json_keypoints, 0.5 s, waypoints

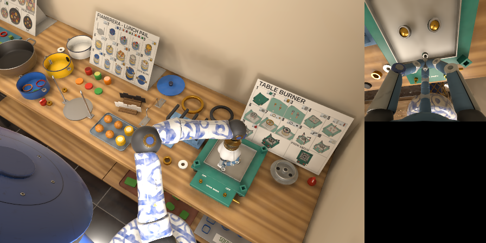R 512 -29 968, -1 2 -100, -68 -73 -1, 6, tips 0 -10 146, 9 5 146, -11 6 146. Base. Camera -85 -156 2079, 50 29 -81, 50 -86 1
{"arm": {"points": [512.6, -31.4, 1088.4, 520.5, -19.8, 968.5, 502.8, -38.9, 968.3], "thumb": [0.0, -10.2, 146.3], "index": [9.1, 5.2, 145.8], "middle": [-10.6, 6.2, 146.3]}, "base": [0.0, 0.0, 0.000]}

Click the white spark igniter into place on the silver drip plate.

{"arm": {"points": [512.1, -31.5, 1079.5, 518.3, -22.7, 959.6, 504.7, -37.4, 959.5], "thumb": [0.0, -0.2, 141.3], "index": [-2.9, -1.8, 138.8], "middle": [2.4, -2.8, 138.3]}}
